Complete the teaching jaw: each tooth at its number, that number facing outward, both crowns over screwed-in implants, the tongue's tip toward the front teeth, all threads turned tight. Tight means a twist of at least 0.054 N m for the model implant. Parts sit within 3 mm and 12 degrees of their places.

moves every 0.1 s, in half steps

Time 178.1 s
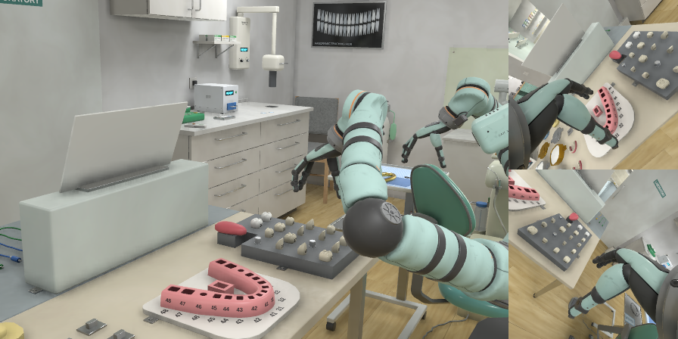C514 R606574589500600500418500557081t513490603i520589604m505590605e673556627 L531577523500600500582500443081t513510603i518411604m503410605e543569445

R503498499 L503496499
hold
Ri501500500
Rm501500500
Ri502500500m502500500
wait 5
R504490498 L504490498
R505476496502500501500e509478494 L505476496502500501500e509474494
R508460495e517456489 L508460495e518450488
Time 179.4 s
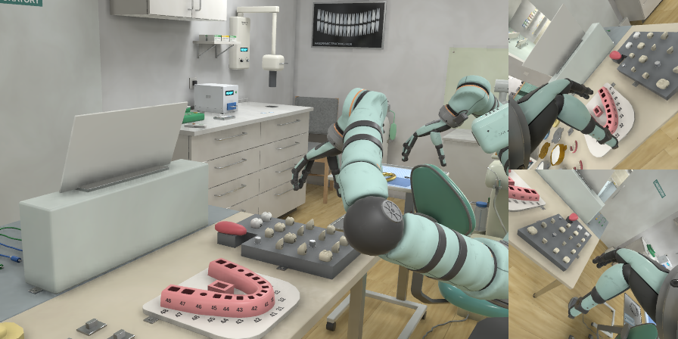C514 R606572589500600500418500557081t513490603i520589604m505590605e673554626 L531575523500600500582500443081t513510603i518411604m503410605e544567444

R509448494501500503500e520444487 L509446494501500503500e521438490
R508444495e516446487 L508442495e517440497
R503448499e512450489 L503448499e514446500
R498456503e511454490 L498456503e513450499
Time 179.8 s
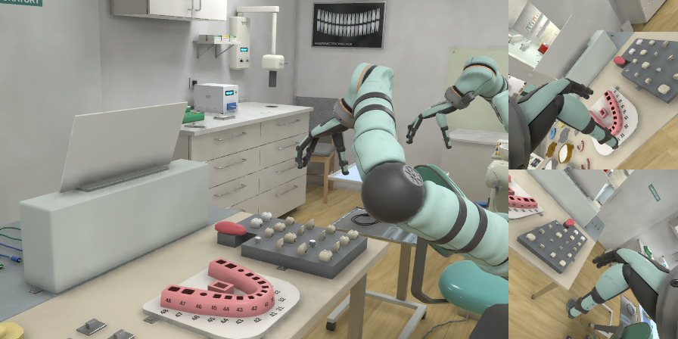C514 R607560587499600501418499557081t513490603i520589604m505590605e678541623 L532562522499600501582501443081t513510603i518411604m503410605e549553442

R496460502e510456492 L498460503e511454498
R500460500e510456492 L500460500e511456498
R503460499e510456492 L503460499e511456498
R503462499500500500500e507458493 L503462499e510458499
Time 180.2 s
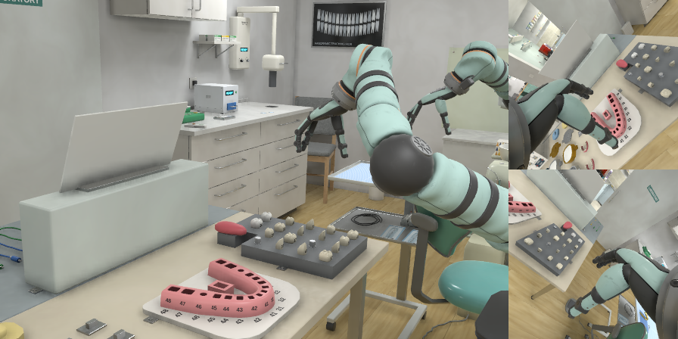C514 R607551588499600501418499557081t513490603i520589604m505590605e681531621 L531554522499600500582501443081t513510603i518411604m503410605e552543441

R499464502e507458493 L500464500500500500500e509458501
R498472503e506462494 L497472501e507462500
R498486503498500499500e504474498 L498486503e504474501
L499498502500500500500
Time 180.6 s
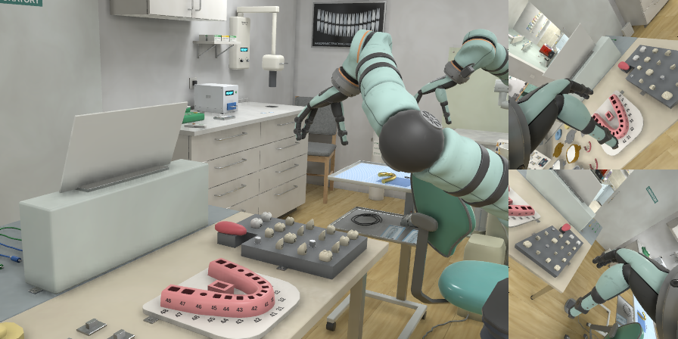C514 R606546588500600500418500557081t513490603i520589604m505590605e682523620 L531549523499600500582501443081t513510603i518411604m503410605e554534441

R500498500
hold
L501494498500500500500
hold
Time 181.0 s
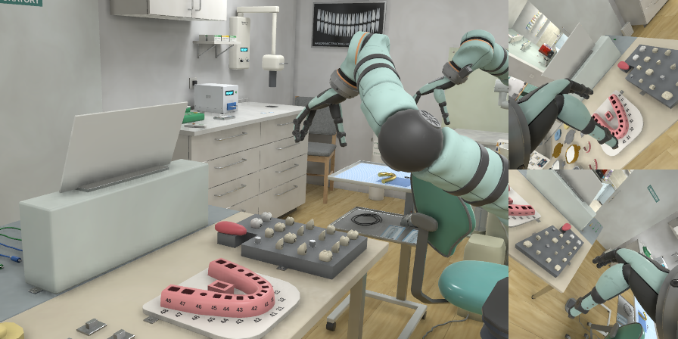C514 R605546589500600500418500557081t513490603i520589604m505590605e682523620 L530549523500600500582500443081t513510603i518411604m503410605e553535441

B501502500
B505510501
B510520503
B515529505
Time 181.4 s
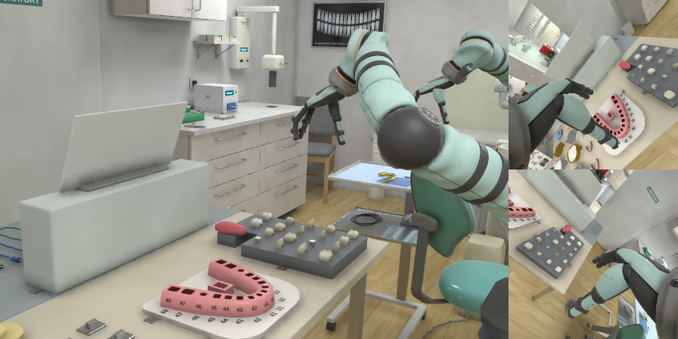C514 R603546587499600499417500556081t513490603i520589604m505590605e677523617 L528548521499600499582500443081t513510603i518411604m503410605e549535438

B520538506
B524546507
B526552508
B528555508
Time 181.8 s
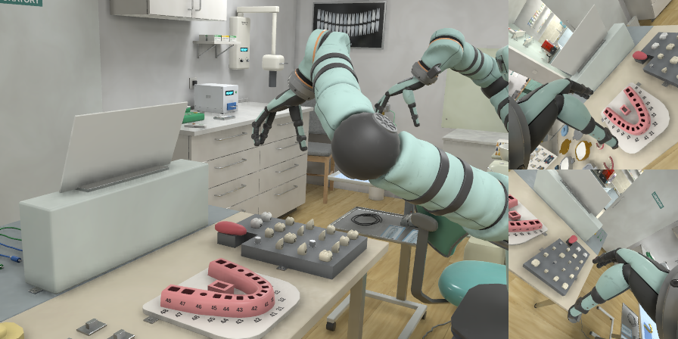C514 R579546574500600500416500554081t513490603i520589604m505590605e655523607 L506549507500600500584500445081t513510603i518411604m503410605e531535425

B529557508
B529556508
B528554508
B525550508
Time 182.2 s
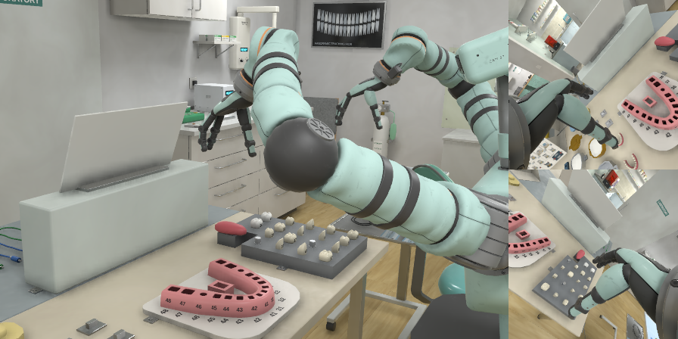C514 R553546559500600500415500552081t513490603i520589604m505590605e629523593 L481549489500600500585500447081t513510603i518411604m503410605e509535408

B522544507
B519536505
B514527504
B508517503
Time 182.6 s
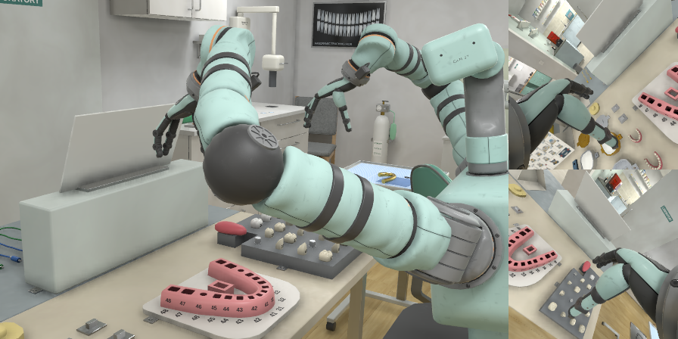C514 R535546547500600500414500551081t513490603i520589604m505590605e611523584 L465550476500600500586500449081t513510603i518411604m503410605e494534397

B504507501
hold
hold
hold
